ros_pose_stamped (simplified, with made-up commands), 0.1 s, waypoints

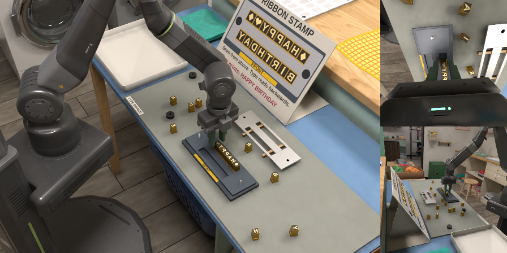R 322 -398 66, 0 0 -100, 92 -40 0, 26. Base. Camera -471 -849 1072, 57 39 -72, 56 -83 -1
pose: {position: {x: 0.3224, y: -0.3977, z: 0.0660}, orientation: {x: -0.837, y: -0.547, z: 0.002, w: 0.000}}
gripper: {position: 0.0262}
base: {forward: 0.0000, left: 0.0000, turn_left: 0.000}

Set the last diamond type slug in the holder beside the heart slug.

pose: {position: {x: 0.3532, y: -0.3788, z: 0.0734}, orientation: {x: -0.796, y: -0.605, z: 0.001, w: 0.001}}
base: {forward: 0.0000, left: 0.0002, turn_left: 0.000}
